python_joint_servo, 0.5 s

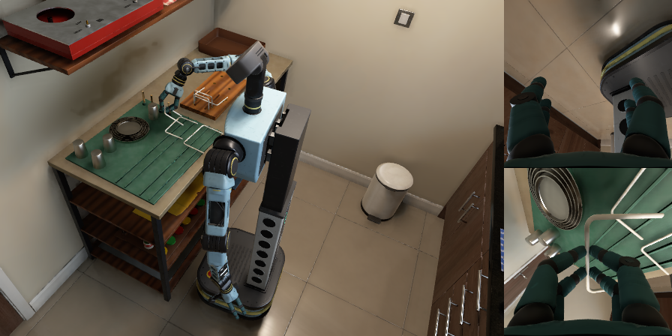R joints 71 64 -74 104 -83 60 9, 525 -194 1013, 26 49 -83, -83 -32 -45, 0, tips 18 -8 130, 19 8 131, -19 8 131, -19 -8 130. L joints -12 33 -76 43 -122 17 -21, -63 328 481, -31 -5 -95, 70 -68 -19, 112, tips 19 66 131, 19 -66 131, -19 -66 131, -19 66 131. Torso joints 746. Base. Camera -236 1053 2128, 17 -68 -72, -94 -33 10
right.servo_j([1.247, 1.113, -1.295, 1.809, -1.457, 1.048, 0.152])
right.gripper.move(0.000)
right.move_thumb(0.018, -0.008, 0.130)
right.move_index(0.019, 0.008, 0.131)
right.move_middle(-0.019, 0.008, 0.131)
right.move_ring(-0.019, -0.008, 0.130)
left.servo_j([-0.213, 0.568, -1.325, 0.743, -2.131, 0.290, -0.373])
left.gripper.move(0.112)
left.move_thumb(0.019, 0.066, 0.131)
left.move_index(0.019, -0.066, 0.131)
left.move_middle(-0.019, -0.066, 0.131)
left.move_ring(-0.019, 0.066, 0.131)
torso.move(0.746)
base.move(0.000, 0.000, 0.000)

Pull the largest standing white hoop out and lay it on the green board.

right.servo_j([1.346, 0.786, -1.416, 1.598, -1.637, 1.310, 0.623])
right.move_thumb(0.018, 0.002, 0.126)
right.move_index(0.019, -0.008, 0.122)
right.move_middle(-0.019, -0.009, 0.122)
right.move_ring(-0.019, 0.009, 0.122)
left.servo_j([-0.213, 0.568, -1.325, 0.743, -2.130, 0.289, -0.374])
